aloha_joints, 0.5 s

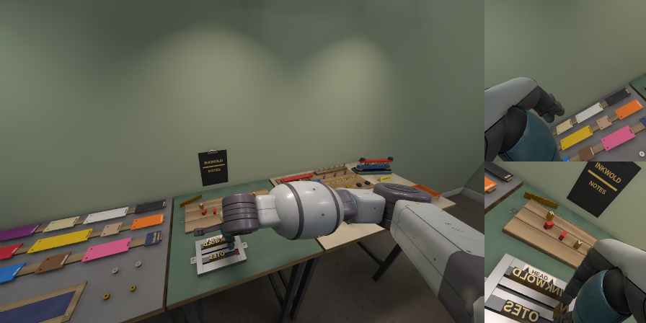R joints 88 50 -77 134 39 -97 88, 569 -122 75, -8 0 -100, 98 -18 -7, 3, tips 21 42 154, 24 75 156, 9 54 86. L joints 122 77 -56 122 87 -97 43, 561 378 477, 0 0 -100, -100 0 0, 119, tips 22 14 152, 30 -130 154, 6 -130 154. Torso joints 461. Camera 211 -32 596, 82 -31 -48, -35 -94 0
[2.123, 1.342, -0.975, 2.128, 1.512, -1.697, 0.746, 1.00, 0.022, 0.014, 0.152, 0.030, -0.130, 0.154, 0.006, -0.130, 0.154, 1.541, 0.866, -1.346, 2.342, 0.685, -1.689, 1.541, 0.02, 0.021, 0.042, 0.154, 0.024, 0.075, 0.156, 0.009, 0.054, 0.086, 0.461]

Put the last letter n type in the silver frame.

[2.122, 1.343, -0.976, 2.129, 1.512, -1.694, 0.746, 1.00, 0.022, 0.014, 0.152, 0.030, -0.130, 0.154, 0.006, -0.130, 0.154, 1.528, 0.830, -1.355, 2.350, 0.679, -1.722, 1.567, 0.00, 0.022, 0.047, 0.153, 0.025, 0.070, 0.154, 0.009, 0.054, 0.086, 0.461]
